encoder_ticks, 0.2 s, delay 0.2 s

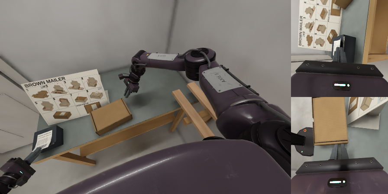R joints 81 21 -106 57 -54 29 32, 583 -54 135, -9 49 -87, 98 18 0, 9. L joints -12 85 -57 87 40 23 -1, 417 463 101, 82 -37 -43, -47 -3 -88, 0. Torso joints 816. Base. Head -20 54. Camera 123 -22 737, 55 -20 -81, -34 -94 0
2972,2282,847,2694,1429,2378,2413,9,1915,3020,1403,3041,2504,2305,2038,0,816,0,0,2048,1819,2666

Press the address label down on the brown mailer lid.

2973,2285,848,2699,1429,2376,2414,10,1906,3146,1390,3149,2551,2258,2089,0,816,0,0,2048,1819,2666
